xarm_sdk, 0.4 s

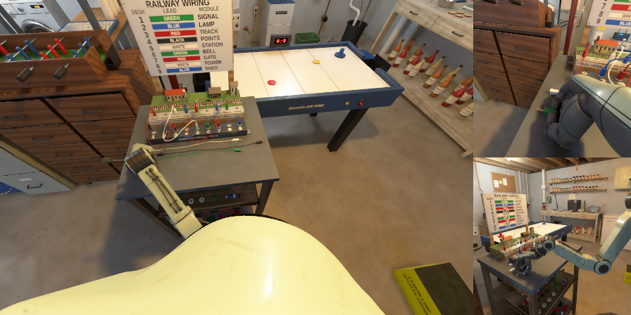R 441 548 -3, -13 48 -87, 96 26 0, 0, tips 23 42 127, 25 68 130, 8 52 85, -13 48 76. Base. Camera 101 14 668, 57 12 -81, 20 -98 0
arm.set_servo_cartesian([441.4, 548.2, -2.9, -179.8, -29.8, 105.2])
arm.set_gripper_position(0)
arm.move_thumb(22.7, 42.1, 127.3)
arm.move_index(24.9, 68.2, 130.0)
arm.move_middle(7.8, 52.1, 85.0)
arm.move_ring(-13.2, 48.3, 76.0)
base.move(0.0, 0.0, 0.0)

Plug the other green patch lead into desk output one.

arm.set_servo_cartesian([436.0, 542.7, 14.1, -183.7, -16.3, 108.9])
arm.move_thumb(25.1, 60.2, 117.9)
arm.move_index(28.7, 50.0, 118.7)
arm.move_middle(7.8, 52.2, 78.2)
arm.move_ring(-13.2, 49.4, 70.6)
base.move(-0.1, 0.0, 0.0)
